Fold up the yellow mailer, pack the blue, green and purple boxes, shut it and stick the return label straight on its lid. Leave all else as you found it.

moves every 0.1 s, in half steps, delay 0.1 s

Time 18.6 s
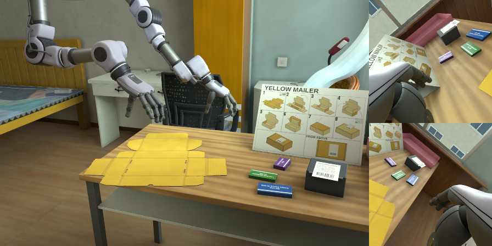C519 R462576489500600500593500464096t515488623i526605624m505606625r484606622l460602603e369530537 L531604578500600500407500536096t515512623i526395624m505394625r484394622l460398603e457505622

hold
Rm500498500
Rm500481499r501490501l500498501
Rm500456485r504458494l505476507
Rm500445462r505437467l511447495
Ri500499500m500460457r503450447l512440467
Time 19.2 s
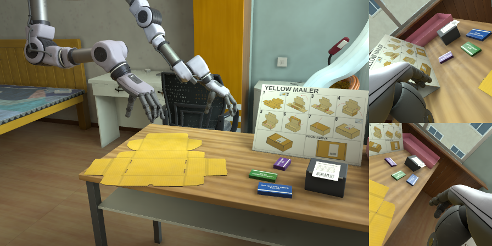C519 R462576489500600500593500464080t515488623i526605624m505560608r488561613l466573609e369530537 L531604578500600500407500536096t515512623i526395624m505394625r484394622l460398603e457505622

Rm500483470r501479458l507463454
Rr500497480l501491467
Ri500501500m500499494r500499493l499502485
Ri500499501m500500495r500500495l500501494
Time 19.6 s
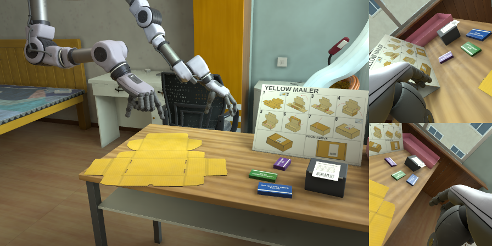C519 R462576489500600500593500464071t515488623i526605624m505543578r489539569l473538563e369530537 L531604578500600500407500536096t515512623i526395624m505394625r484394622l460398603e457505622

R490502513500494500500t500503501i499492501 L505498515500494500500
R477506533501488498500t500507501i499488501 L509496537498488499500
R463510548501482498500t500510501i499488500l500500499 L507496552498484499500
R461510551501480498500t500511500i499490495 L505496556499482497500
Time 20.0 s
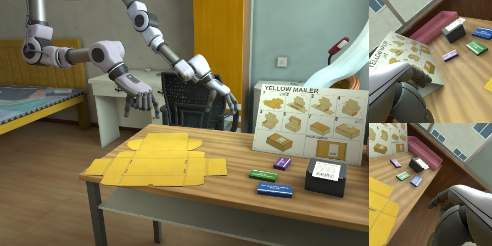C519 R458577494501600500596499472058t515495624i525593626m505543574r489540566l473538560e363530539 L532603584500600499404500529096t515512623i526395624m505394625r484394622l460398603e450512625

R462508550501480498500t500510498i499490491 L511492557499482497500
R456510560501474498500t500510493i499490487 L496492579500484504500
R446514573498468499500t500510489i500496493 L476492602498486511500
R436516583498464499500t500510486i500496493 L457494614497490512500
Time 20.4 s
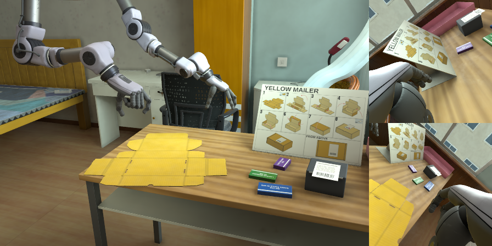C519 R449579507502600500599498490037t515509618i524579613m505543574r489540566l473538559e352530545 L531601600498600498402498517096t515512623i526395624m505394625r484394622l460398603e439521633

R428518592501462498500t500506497i500498499 L428492604493504517500
R425518598502462497500t500507502i499490495m500500498r500501498l500500498 L399486583488520521500
R420518606503462495500t500501497i500499499m500501500r500501500l500499500 L375474560482540520500
R414520612506464494500t500503497i500497498m500500499l500499500 L361458537477560517500
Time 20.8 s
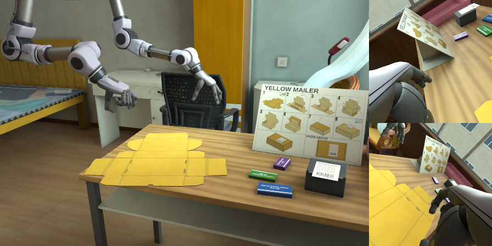C519 R433583527504600500598496517026t515518613i523573609m505544573r489541565l473537558e336526556 L512598618485598491405488530096t515512623i526395624m505394625r484394622l460398603e420531649

R409520618508468493500t500499496i500504501m500500501r500500501l500500501 L354448529475578507500
R410520616513476494500t500499498i500502500 L358454529477586496500
R410520616517484494500 L359466532477580487500
R409522618521494496500 L354476529476570482500
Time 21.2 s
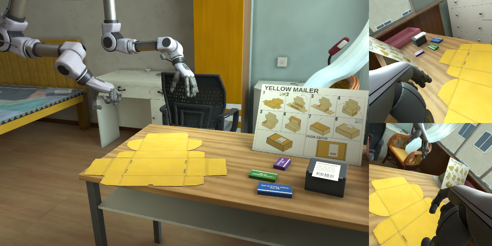C519 R415587552509599509593489534028t515517609i524576609m505544574r489541566l473537559e321517572 L482589624480597486437498578096t515512623i526395624m505394625r484394622l460398603e400532669

R409524618525506501500 L346492535478546483500
R410522616529516503500 L339506548483524486500
R420520602527520506500 L360508551490502490500
R430516585525522510500 L389502544494486490500
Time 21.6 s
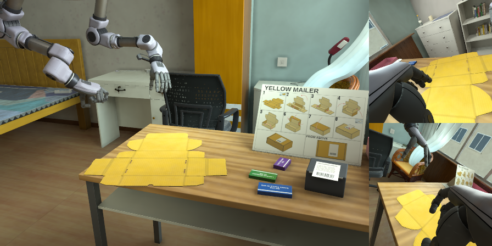C519 R396591577509596526596485523029t515516608i524576609m505544574r489541566l473537559e312503589 L450588632488597479456514589096t515512623i526395624m505394625r484394622l460398603e374521687

R459510555517518507500 L437498528498484492500
R483504522 L472498512
hold
hold
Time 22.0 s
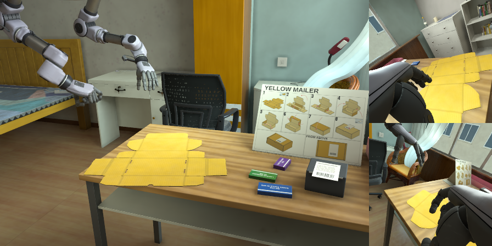C519 R391592584508594532598486515029t515516608i524576609m505544574r489541566l473537559e311499595 L442587636494597477450517585096t515512623i526395624m505394625r484394622l460398603e364514690

R500500500
hold
hold
B500498503
B500494509
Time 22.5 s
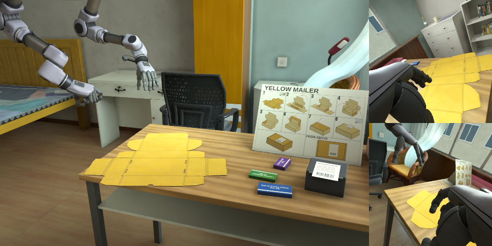C519 R391593584508594532598486515029t515516608i524576609m505544574r489541566l473537559e311499594 L442587636493597477450517585096t515512623i526395624m505394625r484394622l460398603e364514690

B500489516
B499485522
B499482527
B500478533
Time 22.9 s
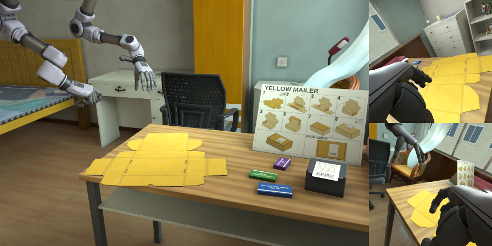C519 R391593579506594533597486521029t515516608i524576609m505544574r489541566l473537559e310499585 L438587635495597477445517582096t515512623i526395624m505394625r484394622l460398603e357514684

B500474539
B500470544
B500467549
B500463555
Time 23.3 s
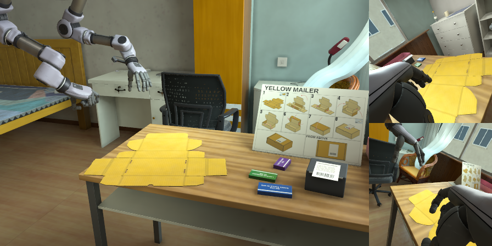C519 R391593570502594533594487533029t515516608i524576609m505544574r489541566l473537559e310499565 L431587630498597476435517574096t515512623i526395624m505394625r484394622l460398603e345514669

B500459560
B500457563
B501454569
B501452571
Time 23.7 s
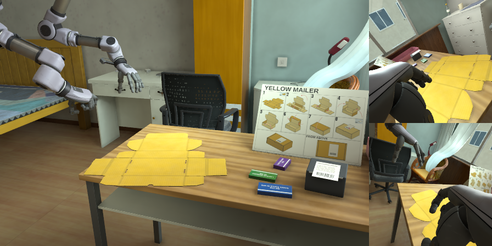C519 R393593555496594533586487549029t515516608i524576609m505544574r489541566l473537559e315499537 L422588622502597476423517561096t515512623i526395624m505394625r484394622l460398603e329514645

B501449577
B501446580
B502445581
B502444583
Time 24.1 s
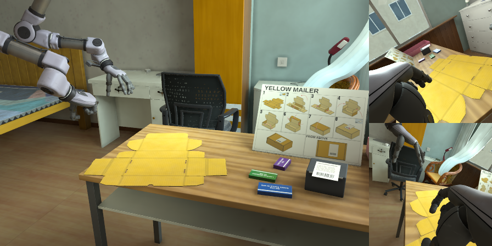C519 R400593539489594531572487568029t515516608i524576609m505544574r489541566l473537559e328499503 L412587611508597477411517542096t515512623i526395624m505394625r484394622l460398603e317514612

B502443586
B502442586
B502441588
B502440590
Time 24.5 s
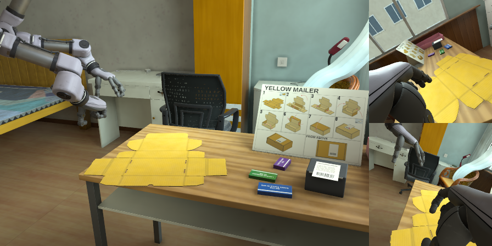C519 R411593523481594527553487583029t515516608i524576609m505544574r489541566l473537559e351499470 L406587596513597480403517519096t515512623i526395624m505394625r484394622l460398603e313514573

B502439591
R500500500502500501500 B502440589
R502500501 B502440589
B502441588
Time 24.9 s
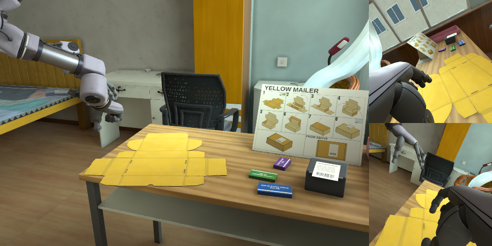C519 R427593510474594522530486595029t515516608i524576609m505544574r489541566l473537559e383499442 L403587579518597484402517492096t515512623i526395624m505394625r484394622l460398603e320514532

B502443584
B502445582
B501447580
B501447579
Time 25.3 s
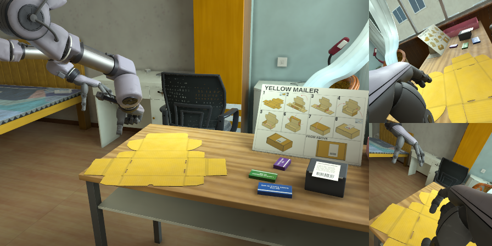C519 R445593502470594515506486599029t515516608i524576609m505544574r489541566l473537559e418499426 L404587563521597489407517469096t515512623i526395624m505394625r484394622l460398603e335514498

B501450575
B501452572
B501455568
B500457564
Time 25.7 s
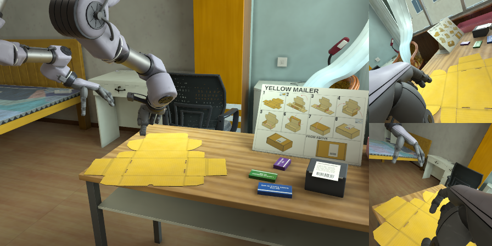C519 R460593499467594508485486598029t515516608i524576609m505544574r489541566l473537559e451499419 L408587550523597493415517450096t515512623i526395624m505394625r484394622l460398603e354514471

B500459560
B500463555
B500466550
B500470545
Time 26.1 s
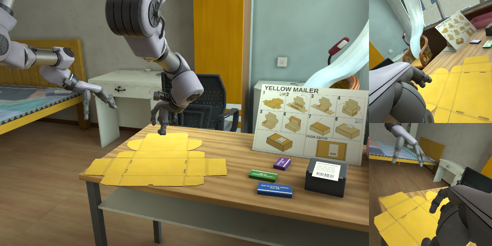C519 R474593499466594503469486594029t515516608i524576609m505544574r489541566l473537559e477499418 L414587540524597497425517437096t515512623i526395624m505394625r484394622l460398603e373514454

B500474538
B500478533
B499482527
B499486521
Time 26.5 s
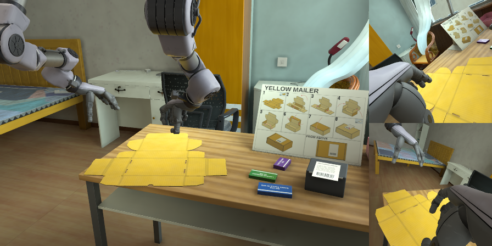C519 R481593500466594499460486590029t515516608i524576609m505544574r489541566l473537559e493499420 L418588535524597500431517429096t515512623i526395624m505394625r484394622l460398603e386514445

B500490515
B500494509
hold
hold
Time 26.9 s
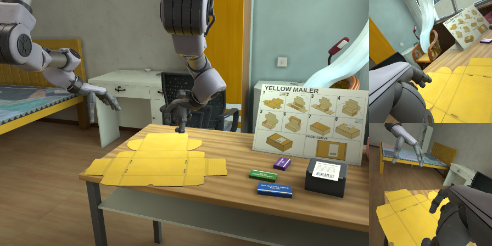C519 R484593500466594498457486589029t515516608i524576609m505544574r489541566l473537559e498499420 L419588533524597500433517427096t515512623i526395624m505394625r484394622l460398603e390514443

hold
hold
hold
R500502500 L500502500
R500512500e500514500 L500512500e500512500
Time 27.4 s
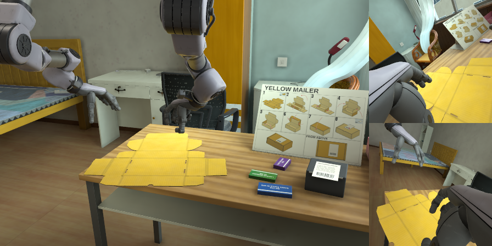C519 R483593500466594498457486589029t515516608i524576609m505544574r489541566l473537559e497499420 L419588533524597500433517427096t515512623i526395624m505394625r484394622l460398603e390514443

R500530500e500530500 L500530500e500530500
R500544500e502544501 L500544500e500542500
R500550500e502548501 L500550500e501546503
R500548500e502546501 L500548500e502546501
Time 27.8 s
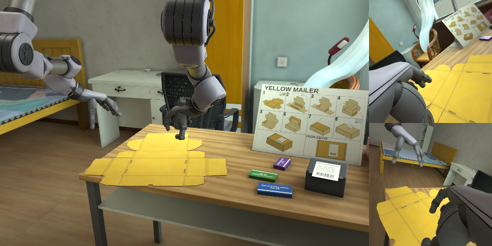C519 R484601500466594498457486589029t515516608i524576609m505544574r489541566l473537559e498507421 L419596533524597500433517427096t515512623i526395624m505394625r484394622l460398603e390522443

R500540500e498542499 L500540500e499544497
R500522500e497528498 L500522500e499530497
hold
hold
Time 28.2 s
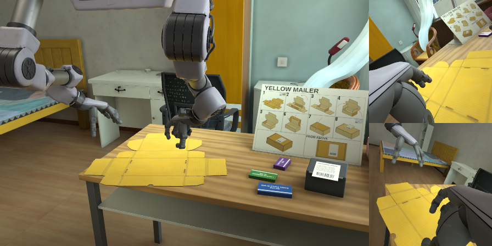C519 R484606500466594498457486589029t515516608i524576609m505544574r489541566l473537559e497513420 L419601533524597500433517427096t515512623i526395624m505394625r484394622l460398603e390528442

hold
hold
R500506500 L503506502502504501500
R499536497 L514538515505530503500
R501566494500502500500 L529570530509556508500
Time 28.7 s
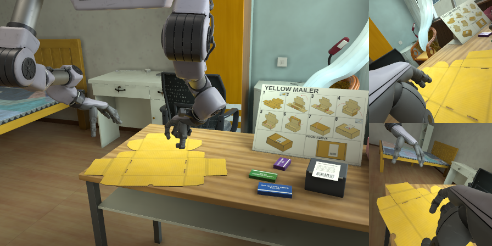C519 R483607500466594498457486589029t515516608i524576609m505544574r489541566l473537559e498514421 L419602533523597500431517430096t515512623i526395624m505394625r484394622l460398603e391531446

R502582497 L536586542513570510500
R502586492500502500500 L540592539513574510500
R501584491 L536594537512570511500
R500582493501502498500 L536596537510566515500
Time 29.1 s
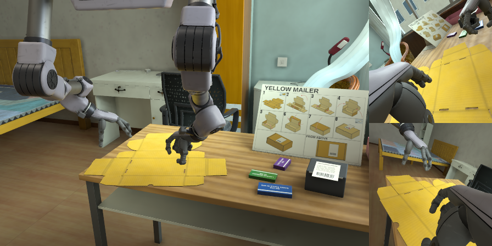C519 R484624498466594499458486590029t515516608i524576609m505544574r489541566l473537559e504522428 L426621541517599499405516473096t515512623i526395624m505394625r484394622l460398603e399543469

R501572494 L536590530506548522500
R500554496500502500500 L528578519503528527500
R501530494 L516556505501510519500
L504538500
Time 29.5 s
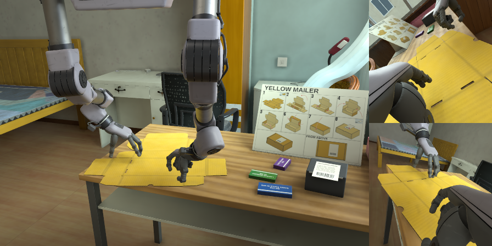C519 R484638497466594500459486590029t515516608i524576609m505544574r489541566l473537559e507528434 L432639546502600500400502503096t515512623i526395624m505394625r484394622l460398603e411545486

L497526501501500503500
L498522499
hold
L498516499m500501502
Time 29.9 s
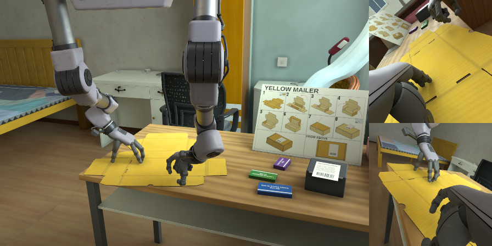C519 R483638497466594500459486590029t515516608i524576609m505544574r489541566l473537559e507528434 L432642546502600500400502504096t515513623i526395624m505393623r484394622l460398603e411546488

hold
Lm500501503
R502502501 Lm500502503
R501518503 L501518498
R501534505 L501520498t500499500m500502503
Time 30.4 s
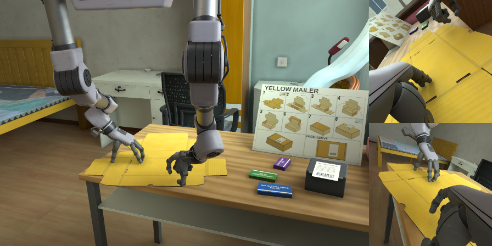C519 R483639497466594500459486590029t515516608i524576609m505544574r489541566l473537559e508529435 L432642546503600500400503504096t515513623i526394624m505393624r484394622l460398603e410546488

R502534508 L500520500
R503524506
R504512509 Lm500502503
R504504514
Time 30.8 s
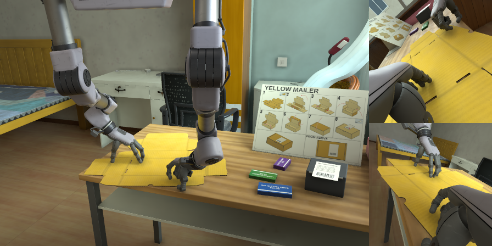C519 R483645498466594500459486590029t516516608i524576609m505544574r489541566l473537559e509533440 L432642546503600500400503504096t516513622i526394624m505393624r484394622l460398603e410546488

R502502520 Lt499498501m500502503
R502500520 Lt499497501
R502500520t498500501 Lm500503503
R503498515
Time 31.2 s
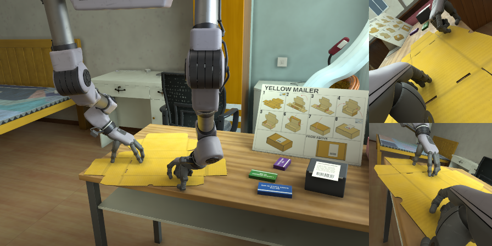C519 R483645501466594499459486590029t517516608i524576609m505544574r489541566l473537559e508534442 L432642546503600500400503504096t515513623i526394624m505393625r484394622l460398603e410546488

Rt497500501 Lm500503503
hold
hold
R503498506t496502500 Lt499497500
R503496506 Lm500504503
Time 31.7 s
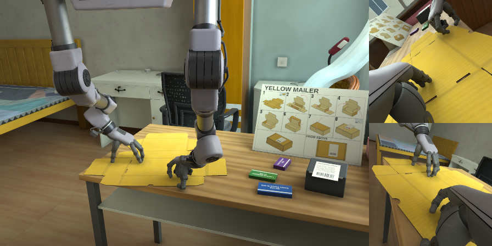C519 R483645502466594499460486590030t516515609i524576609m505544574r489541566l473537559e508534442 L432642546504600501400504504096t515513623i526394624m505393625r484394622l460398603e410546488

R505492507 Lt499496501
R505488507t497503499 Lt499495502
R503482506t499503499 L502522497t498494502
R502474508 Lt498494501m500506502
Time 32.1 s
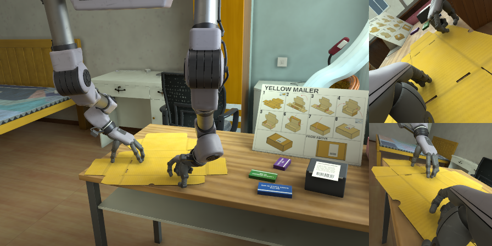C519 R483643503466594499459486590030t514515609i524576609m505544574r489541566l473537559e508533440 L432642547503600501400503504096t516512623i526394624m505391626r484394622l460398603e410546488

R504466514t500504498 Lm500507503
R503462515t501500499 Lt498495500m500508502
R504460521t502499500 Lt497495501
R506462526
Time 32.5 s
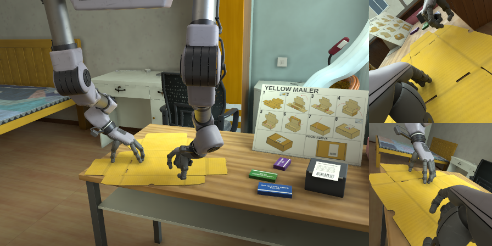C519 R484635506466594499459486590028t514517608i524576609m505544574r489541566l473537559e505530437 L432642547503600501400503504096t516512622i526394624m505391625r484394622l460398603e410546488

R505466535 Lt497495501m500509503
R503470539 Lm500509503
R503480546
R505490551 Lm500510503
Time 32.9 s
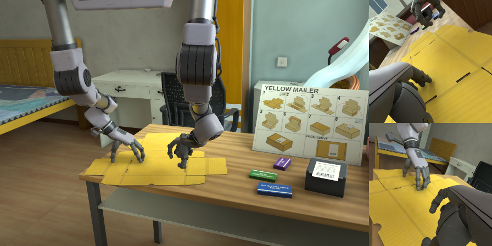C519 R484630514466594499459486590028t515517608i524576609m505544574r489541566l473537559e503531438 L433642547503600501400503503096t516512622i526394624m505391625r484394622l460398603e410546488

R505506559506496501500 Lm500511503
R505518559510492503500
R506522557512490507500
R505522551512490507500 Lm500512503
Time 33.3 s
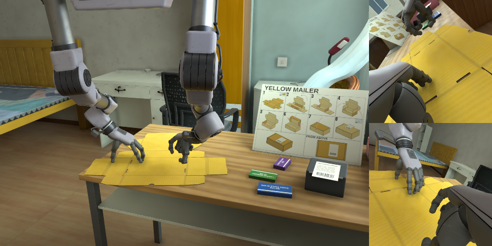C519 R485632527464593503456480587028t515517608i524576609m505544574r489541566l473537559e507537448 L433642547503600501400503503096t516512622i526394624m505391625r484394622l460398603e410546488

R505522540510490506500
R504522530509492505500 Lt497494501m500512504
R503522518 Lm500513504
R503518511
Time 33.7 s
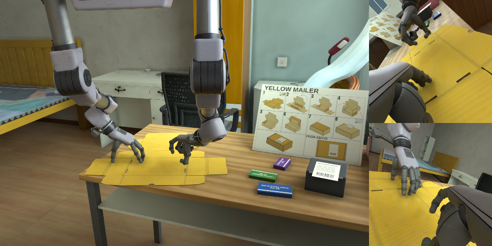C519 R485637534460591507452473583028t515517608i524576609m505544574r489541566l473537559e512541457 L433642547503600501400503503096t515512622i526394624m505392625r484394622l460398603e410546488

R501510505
R502504504 Lm500514503
hold
R502498497 Lt497494501m500515503
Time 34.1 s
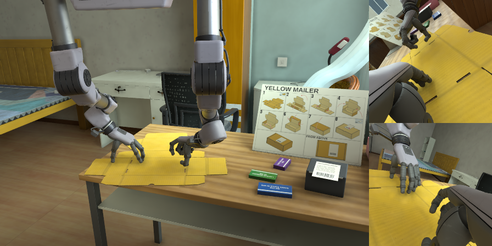C519 R485638535460591507452473583028t515517608i524576609m505544574r489541566l473537559e512542459 L433642547503600501400503503096t515512622i526394624m505392625r484394622l460398603e410546488

R501480478495504497500
R499462458490508494500
R498464439488512493500 Lm500515503
R500478433486512492500
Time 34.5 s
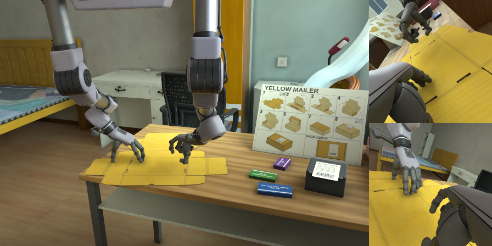C519 R485632527463593503455479587028t515517608i524576609m505544574r489541566l473537559e507537448 L433642547503600501400503503096t515513622i526394624m505392625r484394622l460398603e410546488

R500498436490510494500 Lt497494501
R501506443496506495500 Lm500516504
R507500451514500499500
R515486458534494501500
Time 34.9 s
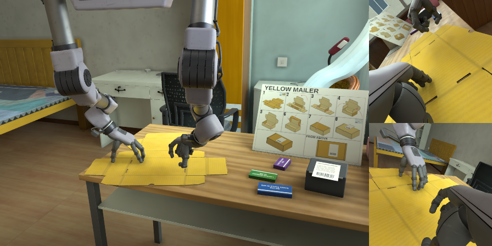C519 R485632515466594504459481589028t515517608i524576609m505544574r489541566l473537559e506532439 L433642547503600501400503503096t515512622i526394624m505392625r484394622l460398603e410546488

R522480462546492501500 Lt497494501m500517503
R532488465548492500500
R549506471546492497500
R566520478545492494500 Lm500517503
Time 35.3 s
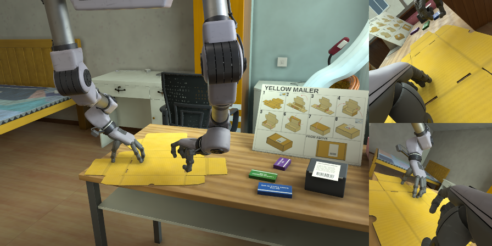C519 R491630508466589532453455576028t515517608i524576609m505544574r489541566l473537559e522529435 L433642547503600501400503503096t514512622i526394624m505393625r484394622l460398603e410546488

R555516488534496494500
R529506498
hold
Lt499494501
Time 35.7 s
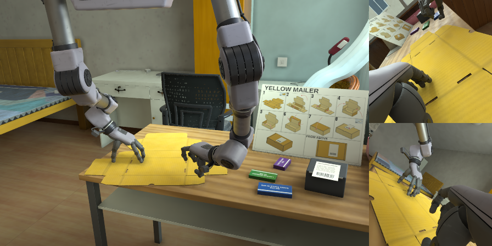C519 R498632508468584544450446568028t515517608i524576609m505544574r489541566l473537559e529531440 L433642547503600501400503504096t514512622i526394624m505394625r484394622l460398603e410546488

hold
hold
hold
hold
Lt500495501
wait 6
Lt500495501
hold
Lt501495501
hold
hold
Lt501495502
hold
hold
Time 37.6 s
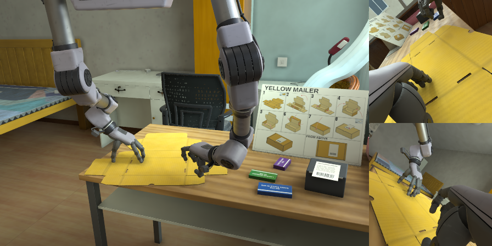C519 R498632508468584544451446568028t515517608i524576609m505544574r489541566l473537559e529531440 L433642547503600501400503504096t515513622i526394624m505394625r484394622l460398603e410546488

hold
Lt501495501
hold
Lm500515504
Lm500515504
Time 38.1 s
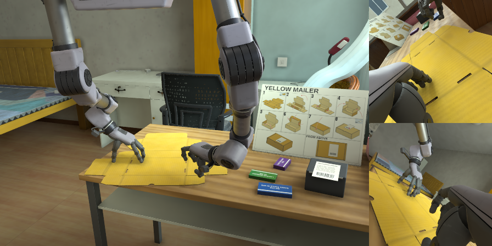C519 R498632508468584544451446568028t515517608i524576609m505544574r489541566l473537559e529531440 L433642547503600501400503504096t515512623i526394624m505394625r484394622l460398603e410546488

hold
hold
hold
Lm500515503
hold
hold
hold
Lm500515502
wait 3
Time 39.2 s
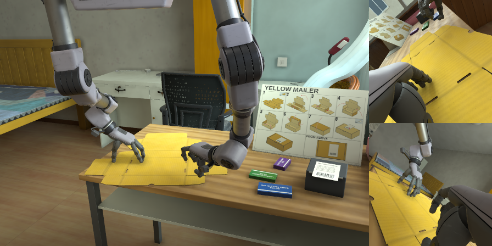C519 R498632508468584544451446568028t515517608i524576609m505544574r489541566l473537559e529531440 L433642547503600501400503504096t515511623i526394624m505393625r484394622l460398603e410546488

hold
hold
hold
hold
hold
hold
Lm500516503
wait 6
Lm500516504
R495504497495500501500
R477518487477502503500
R461530480460506502500
